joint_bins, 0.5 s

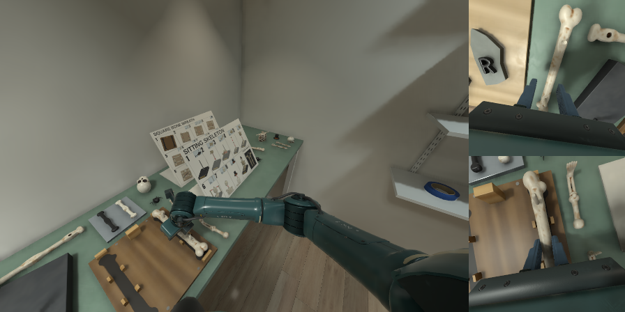R joints 57 6 -80 82 -137 70 34, 485 97 40, 32 28 -90, 66 -75 0, 21. L joints -26 65 33 85 -113 93 21, 289 626 76, -2 0 -100, 63 -78 -1, 40. Torso joints 493. Base. Camera 116 -22 570, 81 -21 -55, -25 -97 0

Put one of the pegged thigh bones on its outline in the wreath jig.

124 127 126 123 125 122 127 0 128 128 128 128 128 128 128 92 128 128 128 128
